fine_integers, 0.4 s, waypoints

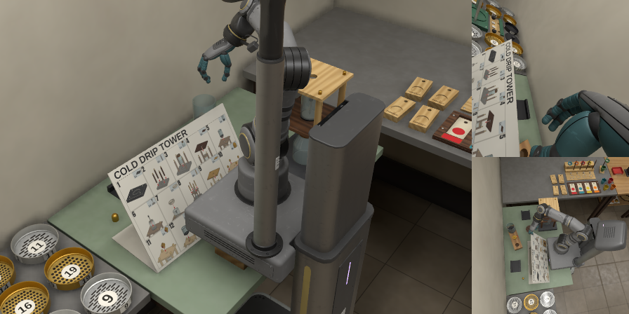R 288 -93 384, -1 0 -100, 77 64 -1, 30, tips 13 18 104, 20 60 105, 5 61 105. Base. Camera -612 958 1237, 48 -61 -63, -79 -62 -1
28848,-9285,38392,-13197,-28358,67,2981,1269,1807,10416,1986,6034,10508,526,6061,10477,0,0,0

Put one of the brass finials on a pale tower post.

35544,5013,37920,-7108,-30480,-45,3210,1274,1638,10426,1985,6114,10518,525,6159,10488,-15,3,0
